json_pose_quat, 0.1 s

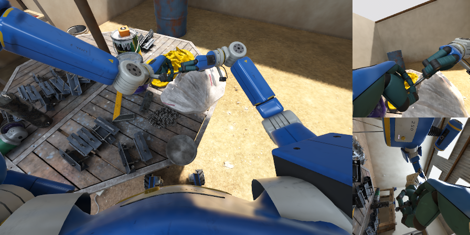R 547 -50 303, 23 87 -43, -67 46 58, 11, tips 18 28 106, 17 65 108, 7 43 74. L 555 -21 278, 23 -58 -78, -95 5 -32, 0, tips 18 -38 107, 19 -53 109, 7 -45 62. Camera 122 -6 635, 53 -4 -85, -7 -100 0
{"right": {"position": [0.547, -0.050, 0.303], "rotation": [0.286, -0.258, 0.805, 0.452], "gripper": 0.011, "thumb": [0.018, 0.028, 0.106], "index": [0.017, 0.065, 0.108], "middle": [0.007, 0.043, 0.074]}, "left": {"position": [0.555, -0.021, 0.278], "rotation": [0.105, 0.614, -0.718, 0.312], "gripper": 0.000, "thumb": [0.018, -0.038, 0.107], "index": [0.019, -0.053, 0.109], "middle": [0.007, -0.045, 0.062]}}

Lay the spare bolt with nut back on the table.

{"right": {"position": [0.545, -0.049, 0.303], "rotation": [0.390, -0.464, 0.709, 0.359], "gripper": 0.010, "thumb": [0.018, 0.029, 0.106]}, "left": {"thumb": [0.020, -0.046, 0.102], "index": [0.021, -0.044, 0.103]}}
